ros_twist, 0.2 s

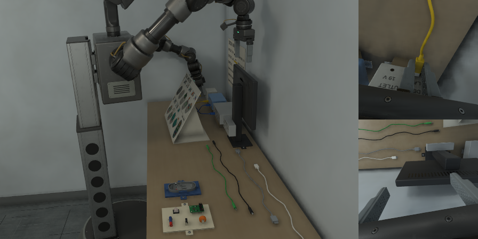R 566 -283 454, 0 0 -100, 0 100 0, 110. L 632 493 54, 24 -4 -97, 18 98 0, 13. Base. Camera -66 -1637 755, 22 90 -37, 97 -26 -4

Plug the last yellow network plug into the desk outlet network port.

right_twist: {linear: {x: 0.000, y: 0.000, z: 0.000}, angular: {x: 0.00, y: 0.00, z: 0.00}}
right_gripper: {position: 0.110}
left_twist: {linear: {x: 0.021, y: -0.005, z: 0.000}, angular: {x: 0.00, y: 0.00, z: 0.00}}
left_gripper: {position: 0.004}
cmd_vel: {linear: {x: 0.000, y: 0.000}, angular: {z: 0.00}}
